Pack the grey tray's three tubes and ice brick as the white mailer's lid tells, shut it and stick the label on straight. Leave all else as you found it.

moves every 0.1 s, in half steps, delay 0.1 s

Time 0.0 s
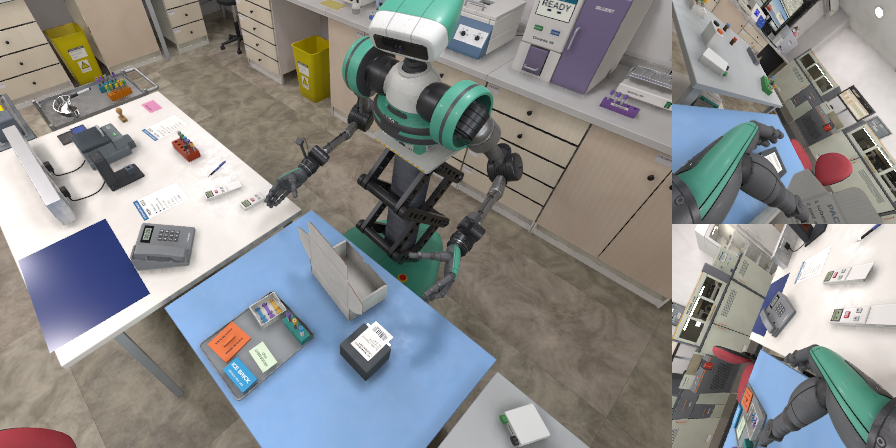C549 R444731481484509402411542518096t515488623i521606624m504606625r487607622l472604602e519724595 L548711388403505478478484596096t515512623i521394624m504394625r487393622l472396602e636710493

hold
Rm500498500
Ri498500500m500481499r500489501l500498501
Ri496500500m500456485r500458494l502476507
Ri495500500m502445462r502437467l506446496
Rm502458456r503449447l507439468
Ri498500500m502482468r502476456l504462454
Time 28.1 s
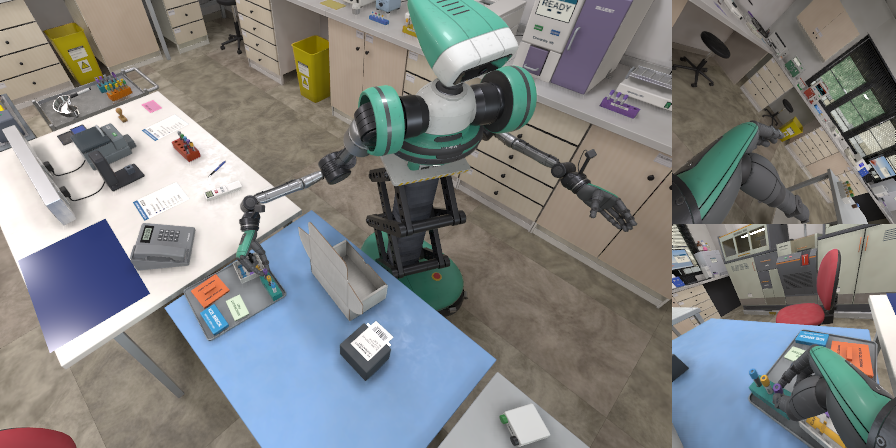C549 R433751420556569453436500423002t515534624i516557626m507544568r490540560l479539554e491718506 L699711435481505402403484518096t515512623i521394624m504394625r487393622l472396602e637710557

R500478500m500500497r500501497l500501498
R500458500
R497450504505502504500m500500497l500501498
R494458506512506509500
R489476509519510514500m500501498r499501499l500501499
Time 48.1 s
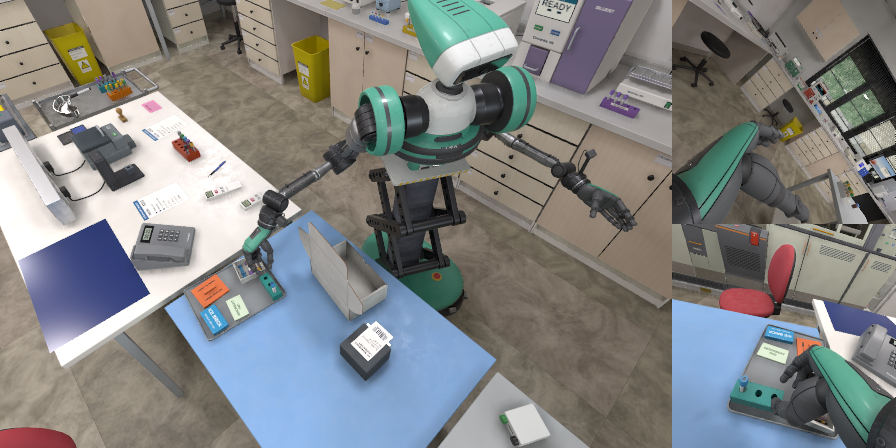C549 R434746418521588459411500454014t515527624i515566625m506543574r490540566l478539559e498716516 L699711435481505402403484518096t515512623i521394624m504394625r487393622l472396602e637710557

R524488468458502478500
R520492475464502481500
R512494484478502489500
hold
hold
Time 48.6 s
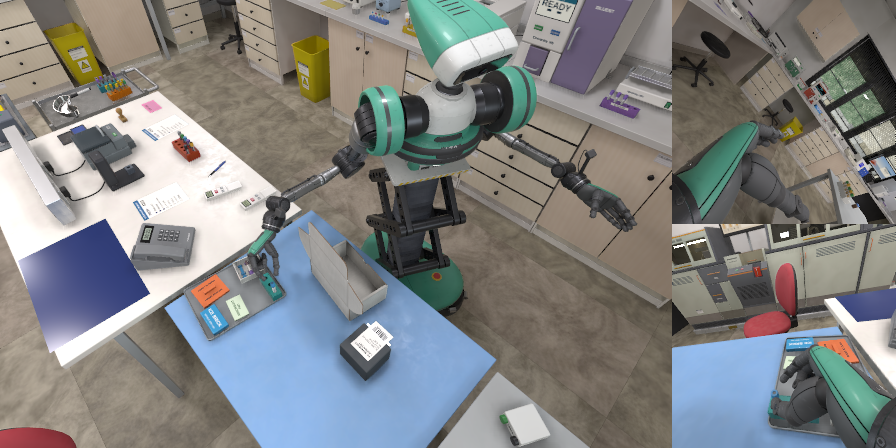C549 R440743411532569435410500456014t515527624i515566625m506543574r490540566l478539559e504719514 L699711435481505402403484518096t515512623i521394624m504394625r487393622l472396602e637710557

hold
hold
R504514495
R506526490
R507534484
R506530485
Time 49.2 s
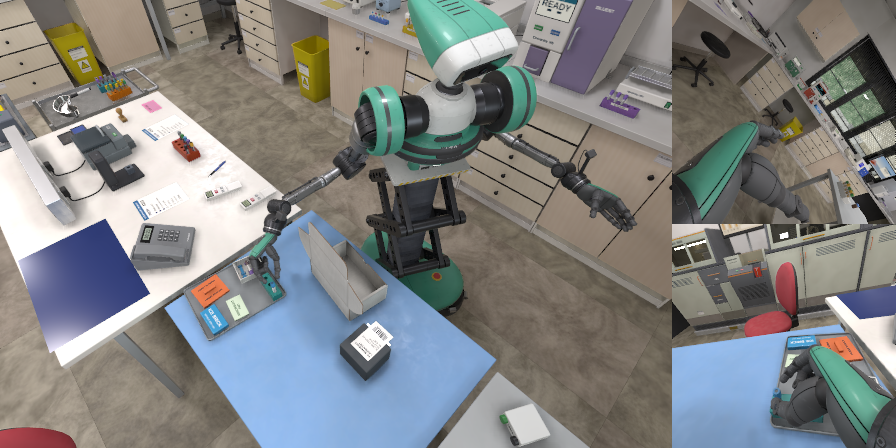C549 R441747409532569435410501456014t515527624i515566625m506543574r490540566l478539559e504719513 L699711435481505402403484518096t515512623i521394624m504394625r487393622l472396602e637710557

R504520491
hold
hold
hold
Rt500505500i500495500
hold
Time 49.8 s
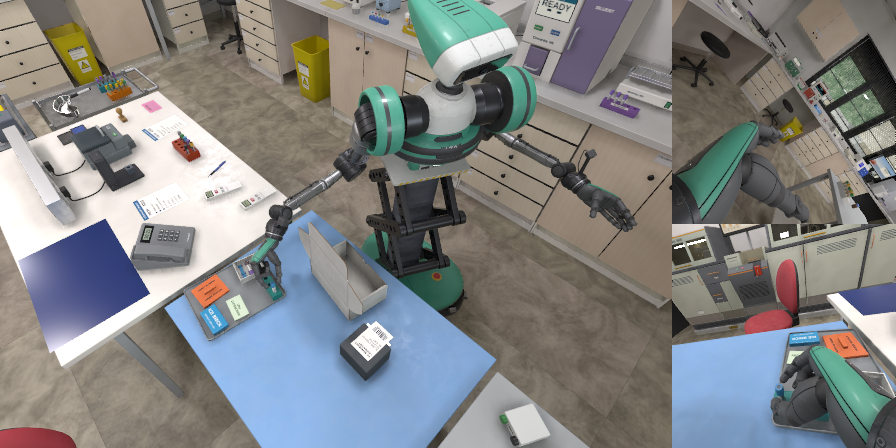C549 R441750408532569435410500456013t515527624i515566626m506543574r490540566l478539559e505720512 L699711435481505402403484519096t515512623i521394624m504394625r487393622l472396602e637710557

Rt500505500i500495500
Rt500504500i501494500
Rt500504500i501495500
Rt500504500i501494500
Rt500502499i500497499
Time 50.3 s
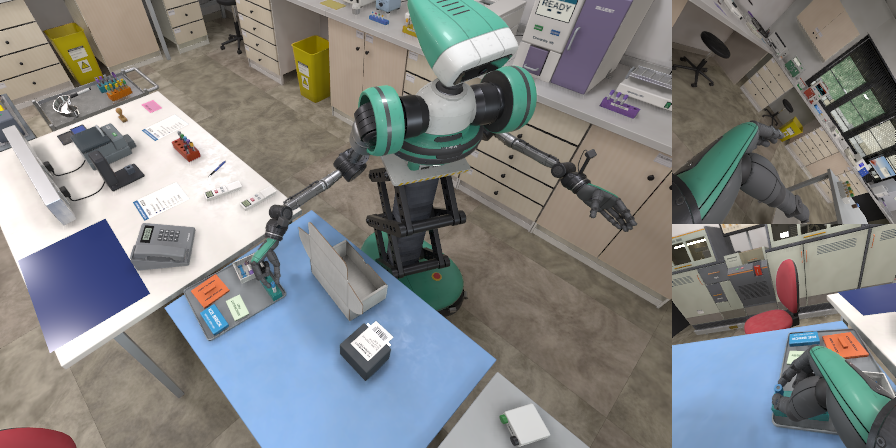C549 R441750408532569435410500456003t515533625i516559626m506543574r490540566l478539559e505720512 L699711435481505402403484518096t515512623i521394624m504394625r487393622l472396602e637710557

Rt501506498i501492497m500500498r500500499l501500499
Rt501511496i502488495m500500497r500500497l501500497
Rt501513496m500500497
Rt501514496i502488496m500500497r500500497
Rt501513496m500500497r500500497l501500498
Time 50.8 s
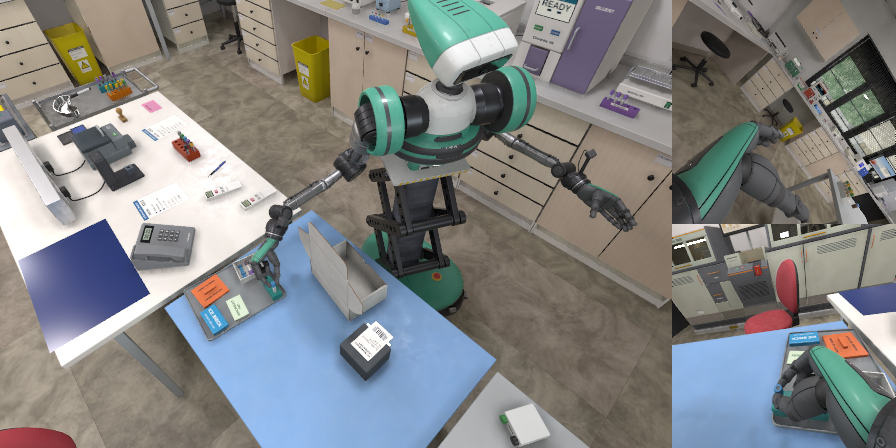C549 R441750408532569435410500456002t515533624i516557625m506544571r490540563l479540556e505720512 L699711435481505402403484518096t515512623i521394624m504394625r487393622l472396602e637710557

Rm500500497l501501498
Rm500500497r500500497l500501498
Rm500500497r500500497l500500498
R500496500
R500478500m500500497r500501498l500501498
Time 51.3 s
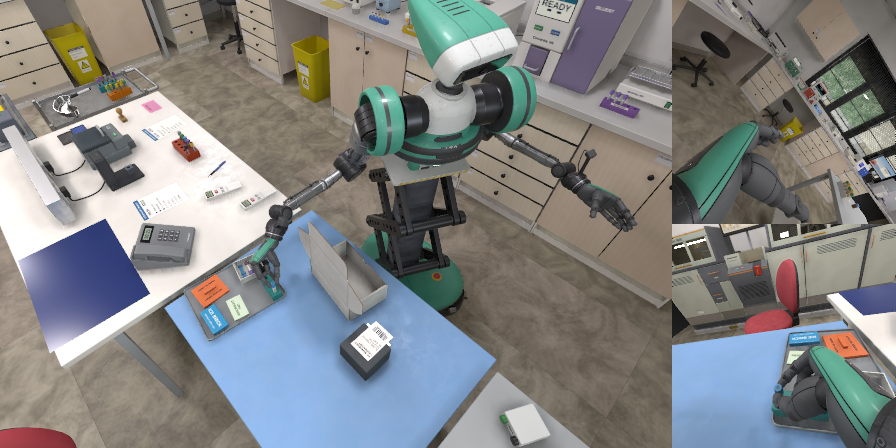C549 R441750408532569435410500456002t515534624i516557626m507544567r490540559l479540553e505720512 L699711435481505402403484518096t515512623i521394624m504394625r487393622l472396602e637710557

R500458500
R497450502504500503500
R490454508510500506500m500501498r499501499l500501499
R481472511517498509500
R472488516525498511500
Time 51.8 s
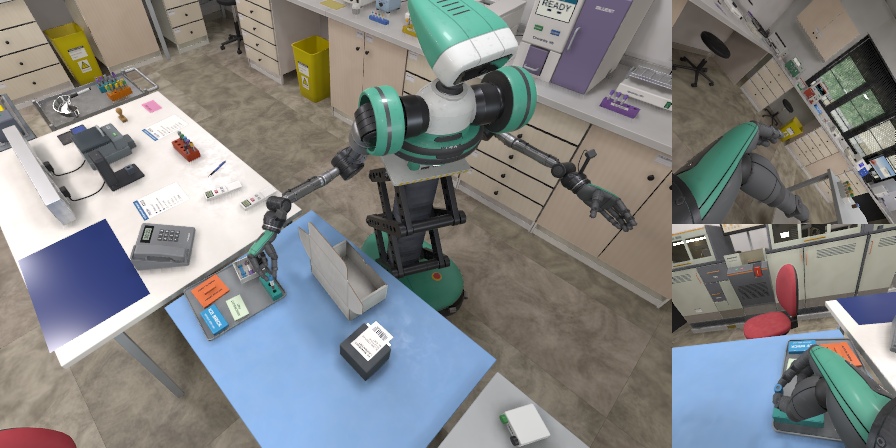C549 R439740410530574440411500455002t515534624i516557626m507545564r490541557l478542552e501718513 L699711435481505402403484518096t515512623i521394624m504394625r487393622l472396602e637710557

R465500519531498515500t502512496r500501499
R462502521535498517500
R460504522536498519500
R460506522536498519500
R460508522536498519500
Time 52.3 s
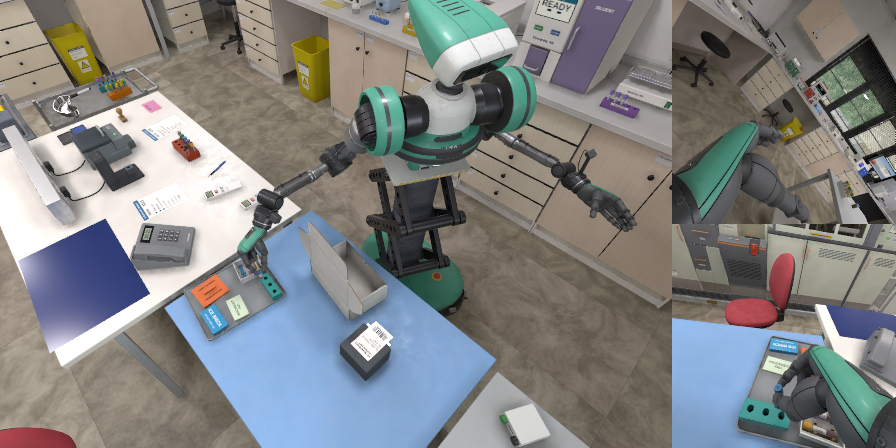C549 R430742415520590461411500454002t515534624i516557626m507545563r490542556l478542551e492715513 L699711435481505402403484519096t515512623i521394624m504394625r487393622l472396602e637710557

R460508522536498519500
R460510522536498519500
R459512521536498519500
R461512520536498519500
R462514521535498517500
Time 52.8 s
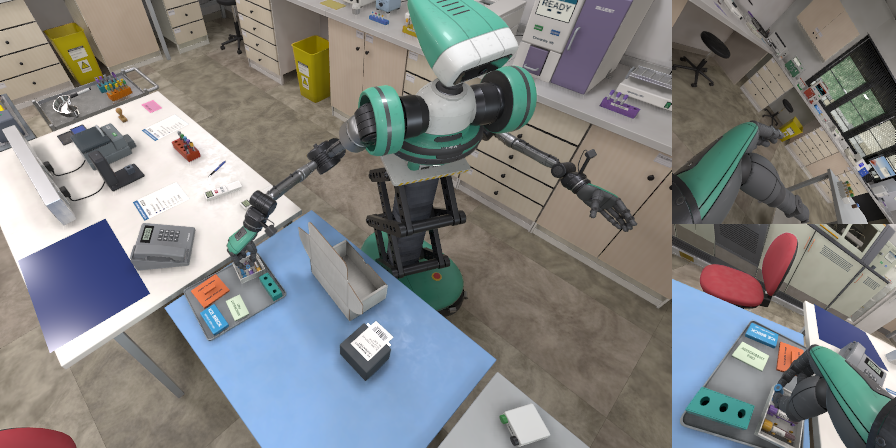C549 R418745422504600494412500452002t515534624i516557626m507545563r490542556l478542551e479709510 L699711435481505402403484519096t515512623i521394624m504394625r487393622l472396602e637710557

R470522517528498514500
R477526513520500512500
R489518509511500508500
R495506503
hold
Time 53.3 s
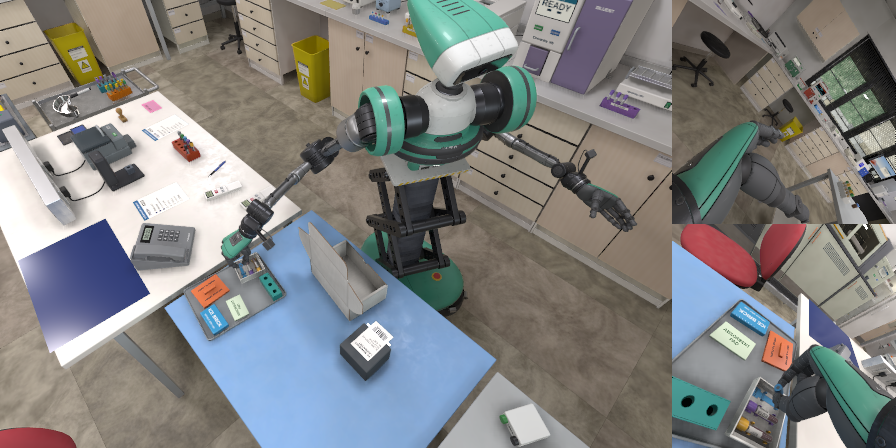C549 R413749426495599510413501451002t515534624i516557626m507545563r490542556l478542551e476707509 L699711435481505402403484519096t515512623i521394624m504394625r487393622l472396602e637710557

R502500499
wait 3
R500510500
R498520501499500498500
R498526501499498498500
R498524501e502500503
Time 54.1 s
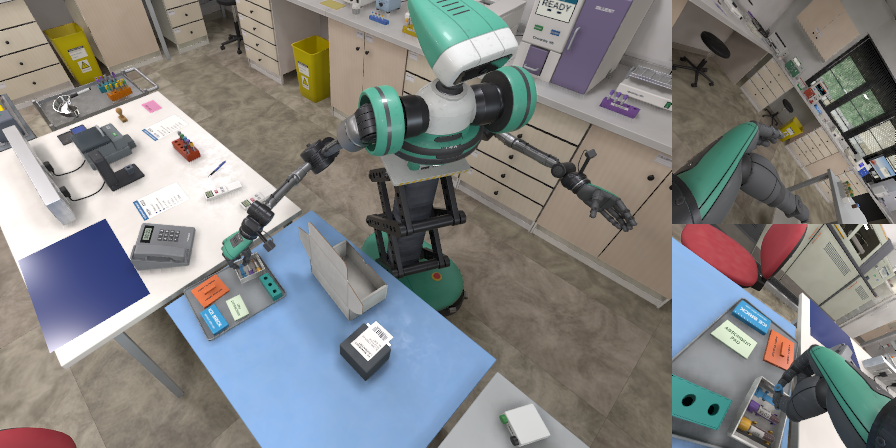C549 R413752426496599509413501451002t515534624i516557626m507545563r490542556l478542551e476707509 L699711435481505402403484518096t515512623i521394624m504394625r487393622l472396602e637710557

R501524497e501500502
R503522494
R503514494
hold
hold
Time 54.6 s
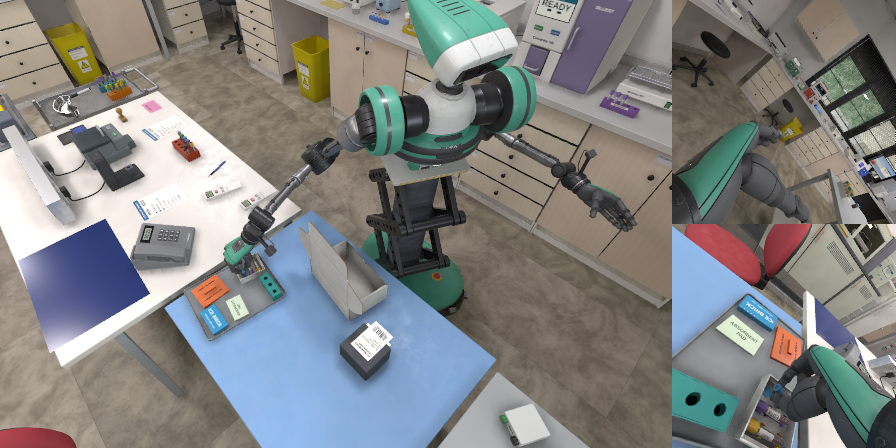C549 R413757425496599509413501451002t515534624i516557626m507545563r490542556l478542551e477708508 L699711435481505402403484518096t515512623i521394624m504394625r487393622l472396602e637710557

hold
Rt501506499i501494498
Rt500499500i500499500
Ri500501500
Rt500499500i500502500
R500500500t500499500i500502500
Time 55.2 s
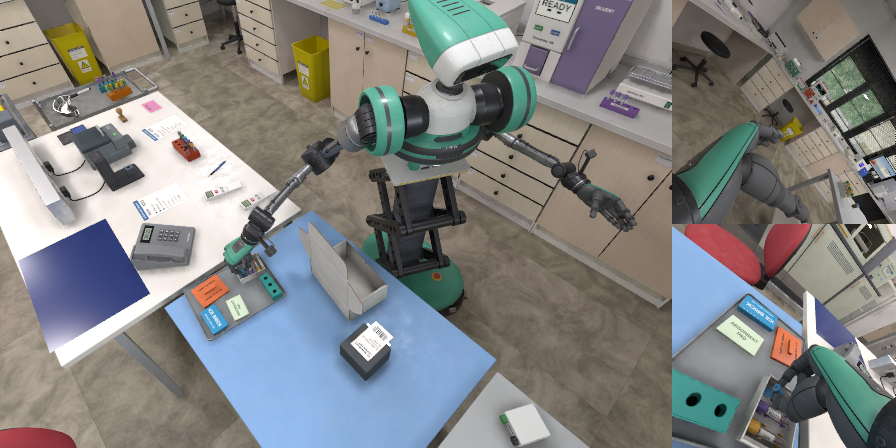C549 R413757425496599509413501451005t515532624i516559626m507545563r490542556l478542551e477708508 L699711435481505402403484518096t515512623i521394624m504394625r487393622l472396602e637710557

Rt500498500i500502500
hold
Rt500499500i499503500m500498503r500500503l500498502
Rt500501500m500498504r500499504l500499503
Rt500501500m500499508r500497505l501498505
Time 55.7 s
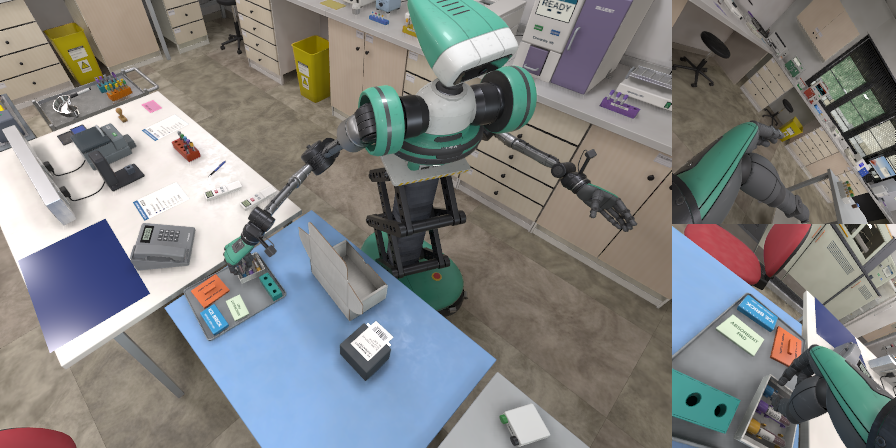C549 R413757425496599509413501451007t515530624i516562626m507544565r490542558l478541552e477708508 L699711435481505402403484519096t515512623i521394624m504394625r487393622l472396602e637710557

Rr500499506l500499503
hold
Rm500500502r500501503l500500502
Rm499500502r500500502
Rm499500502
R500498500l500500502
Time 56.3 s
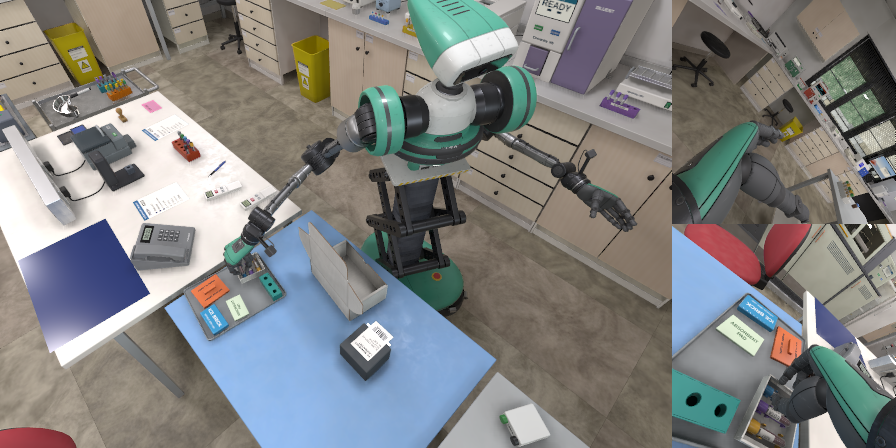C549 R413757425496600509413501451007t515531624i515563626m506543573r490540565l478540558e477708508 L699711435481505402403484518096t515512623i521394624m504394625r487393622l472396602e637710557

R500484500m500500501
R500472500
R500476500l501499501
hold
R500498500
